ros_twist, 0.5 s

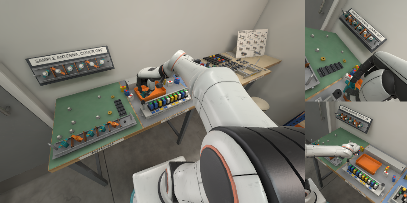R 525 10 172, 18 10 -98, 79 58 20, 3, tips 32 47 177, 30 85 180, 8 57 91, -14 54 84, -30 53 77. Base. Camera 17 130 611, 67 -23 -71, -32 -95 0

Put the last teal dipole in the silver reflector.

twist: {linear: {x: -0.104, y: 0.227, z: -0.034}, angular: {x: 0.00, y: -0.01, z: 0.47}}
gripper: {position: 0.000}
thumb: {thumb_x: 0.000, thumb_y: 0.000, thumb_z: 0.000}
index: {index_x: 0.000, index_y: 0.000, index_z: 0.000}
middle: {middle_x: 0.000, middle_y: 0.000, middle_z: 0.000}
ring: {ring_x: 0.000, ring_y: 0.000, ring_z: 0.000}
little: {little_x: 0.000, little_y: 0.000, little_z: 0.000}
cmd_vel: {linear: {x: 0.000, y: 0.000}, angular: {z: 0.000}}
